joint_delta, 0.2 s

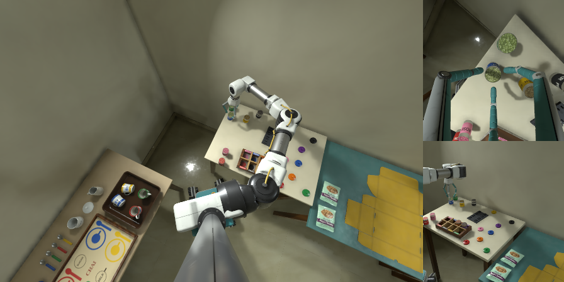R joints 76 48 -89 66 -96 77 -40, 614 -326 82, 0 0 -100, -51 -86 0, 56, tips 0 -34 199, 30 17 199, -30 17 199. Torso joints 442. Base. Camera 36 -24 1141, 35 -9 -93, -25 -97 0

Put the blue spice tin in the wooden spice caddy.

R485490499481501488492493t500504500i496497500m504498500 B500500500
